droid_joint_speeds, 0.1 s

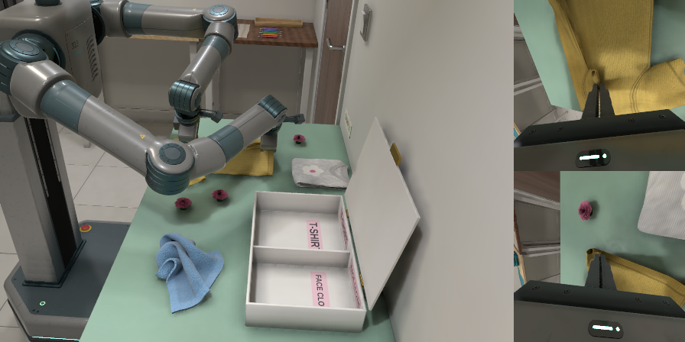R joints 66 24 -69 84 -89 65 -130, 666 35 24, 0 65 -76, 1 -76 -65, 2. L joints 94 -5 -108 103 98 -98 106, 439 -22 27, 0 46 -89, 0 -89 -46, 4. Torso joints 611. Base. Camera 659 -1222 723, -2 84 -54, 100 4 4

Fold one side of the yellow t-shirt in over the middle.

[0.05, -0.03, -0.03, -0.03, 0.00, 0.07, 0.05, 0.97, 0.00, 0.01, 0.03, 0.00, 0.01, 0.01, -0.02, 0.95, 0.000, 0.000, 0.000, 0.00]
